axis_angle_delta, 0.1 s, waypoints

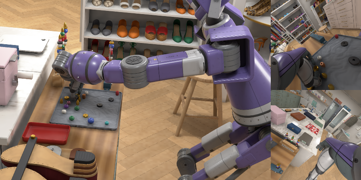R 517 -323 421, 0 0 -100, 100 0 0, 96, tips 15 -12 123, 21 106 124, 4 106 125, -13 107 122. L 611 49 4, -1 -3 -100, 17 98 -3, 13, tips 18 -27 107, 17 -67 108, 6 -43 74, -10 -40 66. Base. Camera 343 1640 879, 2 -89 -46, -99 -7 9

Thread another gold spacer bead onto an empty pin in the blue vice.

right position: 0.0 0.0 0.0
left position: 0.0 0.0 0.1; rotation: 0.10 -0.99 0.04 0.7; gripper: 0.9; thumb: 0.0 -0.4 -0.1; index: 0.0 0.4 0.0; middle: 0.0 0.0 0.0; ring: 0.0 0.0 0.0
base: 0.0 0.0 0.0
